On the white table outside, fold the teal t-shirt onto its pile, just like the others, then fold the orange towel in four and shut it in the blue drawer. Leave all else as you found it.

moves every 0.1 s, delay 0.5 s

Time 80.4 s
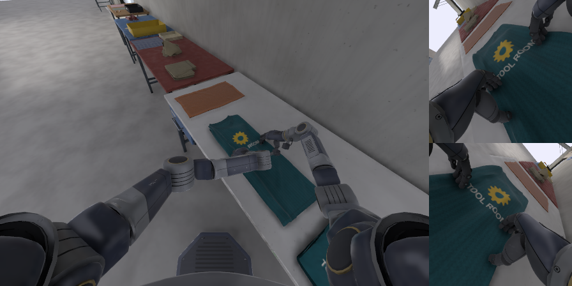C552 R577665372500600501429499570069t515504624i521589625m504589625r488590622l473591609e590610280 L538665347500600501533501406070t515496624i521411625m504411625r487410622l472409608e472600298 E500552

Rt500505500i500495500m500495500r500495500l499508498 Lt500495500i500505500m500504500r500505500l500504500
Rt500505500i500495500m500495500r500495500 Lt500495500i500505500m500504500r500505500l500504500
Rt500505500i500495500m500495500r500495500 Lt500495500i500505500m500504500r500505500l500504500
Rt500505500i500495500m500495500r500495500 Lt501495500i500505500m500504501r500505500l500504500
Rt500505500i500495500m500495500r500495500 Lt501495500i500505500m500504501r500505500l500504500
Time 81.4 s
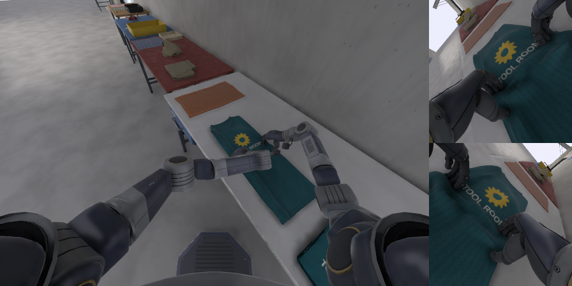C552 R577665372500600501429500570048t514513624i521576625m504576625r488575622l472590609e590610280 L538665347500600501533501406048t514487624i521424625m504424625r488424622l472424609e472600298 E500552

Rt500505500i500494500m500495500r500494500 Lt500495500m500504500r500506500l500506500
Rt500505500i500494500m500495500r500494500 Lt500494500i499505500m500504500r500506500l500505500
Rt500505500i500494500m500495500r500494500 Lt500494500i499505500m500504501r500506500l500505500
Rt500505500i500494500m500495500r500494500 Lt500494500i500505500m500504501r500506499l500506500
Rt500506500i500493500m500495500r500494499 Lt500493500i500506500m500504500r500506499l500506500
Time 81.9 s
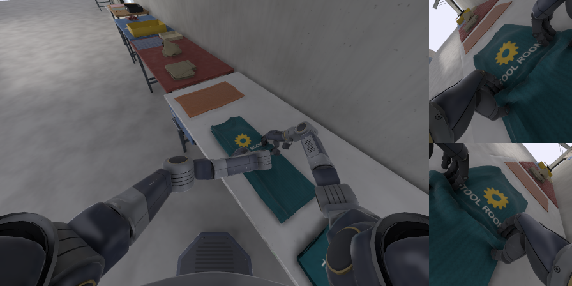C552 R577665372500600501429500570037t515517624i521569626m504568625r488568622l472590609e590610280 L538665347500600501533501406036t515482624i521430625m504430625r488433622l472431609e472600298 E500552

Rt500506500i500493499m500495500r500494499 Lt500493500i500506500m500505500r500506500l500506500
Rt500506500i500493499m500495500r500494500 Lt500492500i500506500m500505500r500505500l500506500
Rt500507499i500493499m500495500r500495500 Lt500491499i500507499m500505500r500505500l500506500
Rt500507500m500495500r500495500 Lt501496499i500508499m500506500r500506500l500505500
Rt500507500i500494499m500495500r500495499 Li500508499m500506500
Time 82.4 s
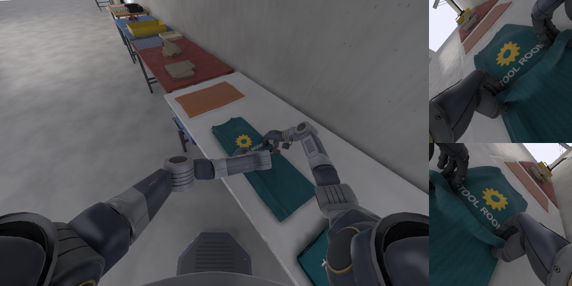C552 R577665372500600501429500570024t515522625i521561626m504561625r488559622l472590609e590610280 L538665347500600501533501406025t515476625i521436626m504436625r487442622l472440609e472600298 E500552

Rt500502500i500494499m500495500 Li499502499m500506499
Rm500494500 Lt500496499m500507499
Rt501518495i499493497m500496498 Lm500506499
Rt503533488i498486493m501493495r500499500l501499500 Lt500490498i500504499m500502499r500499499l501499500
Rt506546478i497480489m501491493l501498501 Lt502474492i499513495m500505496
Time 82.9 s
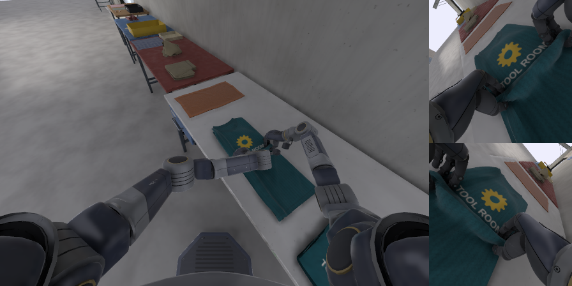C552 R577665372500600501429500570012t515527625i521553626m504554626r488551622l472590609e590610280 L538665347500600501533501406016t514473625i522442626m504442626r487450622l472449610e472600298 E500552

Ri498478489m501490494 Lt504460483i499520491m501509494
Rl500498501 Lt505456479i499523489m501512494
Rt506542478m501489494
Ri498476488m499488494l500499500 Li501523489r500502500
Rl500501500 Lt506460479i500525489m501513494r501503500l500501500
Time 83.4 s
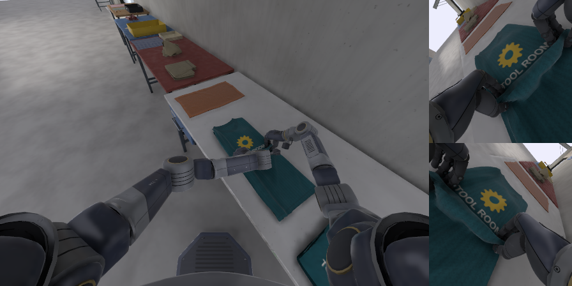C552 R577665372500600500429500570004t515530625i521549625m504549625r487548622l472590609e590610280 L538665347500600501533501406014t515474625i521444626m504446626r487452622l472450610e472600298 E500552

Lt506459479m502514494
Li498526488
Lt505458478i498526488m501515493r500502499
hold
Lm496514493
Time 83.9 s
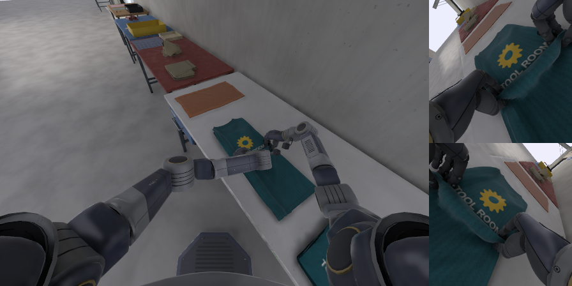C552 R577665372500600501429500570003t516533624i521550626m509550625r487548622l472587610e590610280 L538665347500600501533501406006t515466624i520445626m503446625r487450622l473450610e472600298 E500552

Lm496514493
Li497526487
hold
hold
hold
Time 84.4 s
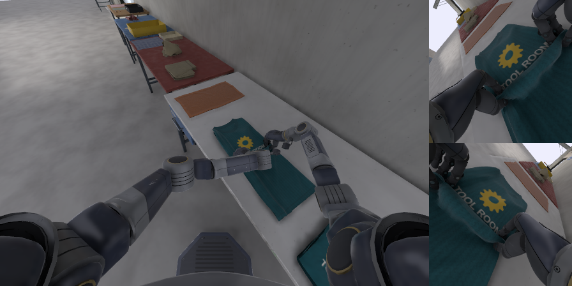C552 R577665372500600501429500570003t516533624i521551626m509551626r487548622l472588610e590610280 L538665347500600501533501406005t517467624i521446626m509447626r487452622l473451610e472600299 E500552

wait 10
R500498499 L499499498
R500494499 L499495498
R500490499 L499491499t504457477m496515492
R499487499 L499488499
R499487498e505495501 L498488498
R499488498 L498489498m499516492
R499488499 L499489499m500516492
R499487499 L499488499
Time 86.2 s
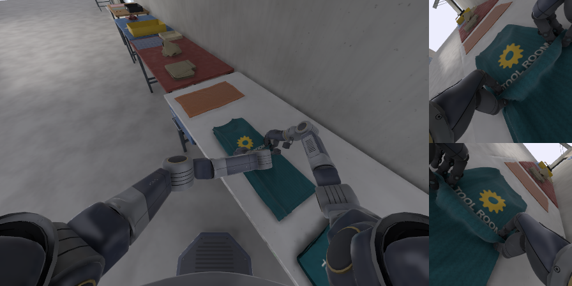C552 R577664372500600500429500570003t516533624i521551626m509551626r487548622l472588610e590610279 L538664346500600500533500406005t517467624i522446626m509447627r487452622l473451610e472600298 E500552

R500484499501500501500 L499484499501500500500
R499480499502500502500 L499480499502500501500
R499478499502500502500 L499478499503500501500
R499477498502500502500 L499478498503500501500e500491506
R500478498502500502500 L499479498502500501500
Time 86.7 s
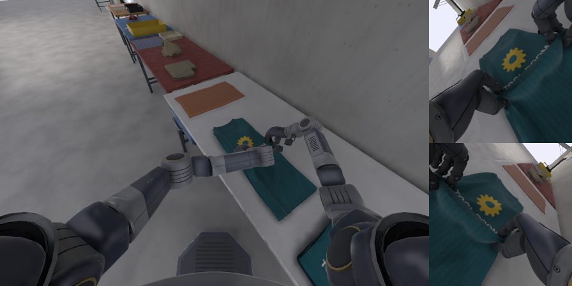C552 R577658372500600500429500570003t516533624i521551626m509551626r487548622l472588610e592608279 L538658346500600500533500406005t517466624i522446626m507447627r487452622l473451610e471598300 E500552

R500479499502500502500 L499479499502500501500i496527487
R499478499502500502500 L499479499503500501500
R499478499502500502500 L499478498503500501500t504457477
R500478498502500502500 L499478498502500501500
R499478498502500502500e506493502 L499478498502500501500m499517491
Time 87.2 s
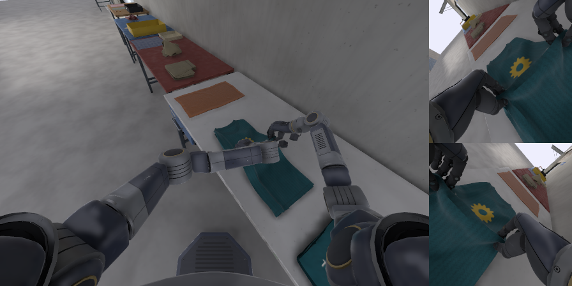C552 R577646372497600504429495570003t516533624i521551626m509551626r487548622l472588610e594607278 L538647346498600505533505406005t517466624i522446627m506447627r487452622l473451610e470595302 E500552

R499478498501500502500 L500479498503500501500
R499478499502499502500 L499479498503500501500m499517491
R500479499502500502500 L499478498503500501500
R500479498502500502500 L499478499503500500500e502489505
R499478498502500502500 L499479498502500500500i496528486
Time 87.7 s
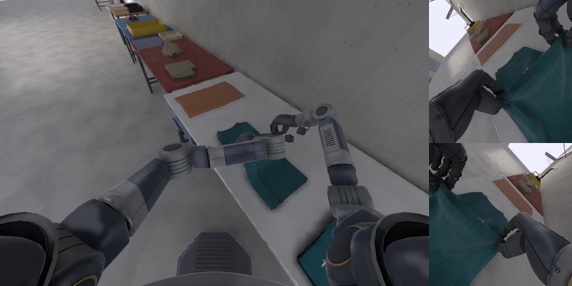C552 R577635372493599508429489570003t516534624i521551626m509551626r487548622l472588610e596606277 L538635346496599509533510406005t517466624i522446627m506446627r487452622l473451610e470592304 E500552

R499480499502500502500 L499480498502500501500
R499487499 L499488499
L499496499
Lt505457477
hold
